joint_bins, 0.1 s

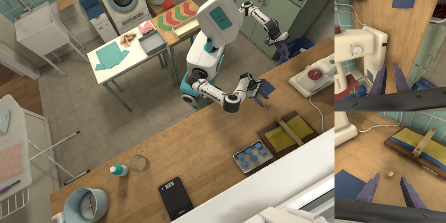R joints 113 27 -118 122 -127 76 -69, 526 -117 56, 70 -9 -71, -13 -99 0, 60. L joints 86 69 -74 120 66 -66 -48, 555 267 135, 69 -15 -71, -69 16 -71, 20. Torso joints 316. Base. Camera 302 -812 1230, -32 28 -90, 89 42 -18

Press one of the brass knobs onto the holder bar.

125 128 126 123 124 125 127 119 128 128 128 128 128 128 128 40 128 128 128 128
